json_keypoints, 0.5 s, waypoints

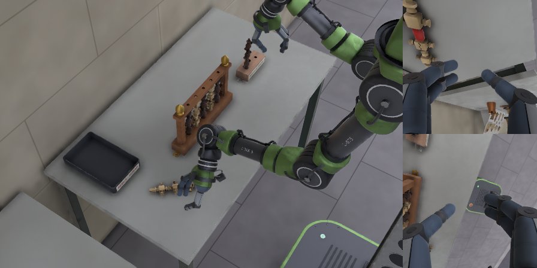R 542 -199 306, -24 -12 -96, -87 -42 27, 44, tips 0 -31 145, 12 30 146, -12 30 147. L 524 349 83, 30 38 -88, -77 64 2, 35, tips 0 27 145, 12 -26 146, -12 -25 147. Base. Camera 9 1022 1481, 35 -52 -78, -83 -56 0
{"right": {"points": [570.9, -185.2, 421.1, 569.4, -186.0, 297.0, 514.3, -212.6, 314.1], "thumb": [0.0, -30.8, 145.4], "index": [11.5, 29.6, 146.4], "middle": [-11.5, 30.0, 146.9]}, "left": {"points": [488.4, 303.4, 188.3, 502.7, 366.5, 83.6, 545.3, 331.3, 82.7], "thumb": [0.0, 26.5, 145.3], "index": [11.5, -26.2, 146.1], "middle": [-11.5, -25.5, 146.6]}, "base": [0.0, 0.0, 0.000]}

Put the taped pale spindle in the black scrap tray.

{"right": {"points": [570.8, -185.6, 421.2, 569.6, -185.8, 297.0, 514.4, -212.5, 313.9], "thumb": [0.0, -30.9, 145.4], "index": [11.5, 30.2, 147.0], "middle": [-11.5, 30.8, 146.7]}, "left": {"points": [510.6, 336.8, 194.9, 504.4, 357.6, 75.2, 530.5, 328.3, 75.2], "thumb": [0.0, 14.8, 142.8], "index": [11.5, -17.9, 145.0], "middle": [-11.5, -15.3, 145.3]}, "base": [0.1, -0.2, 0.000]}
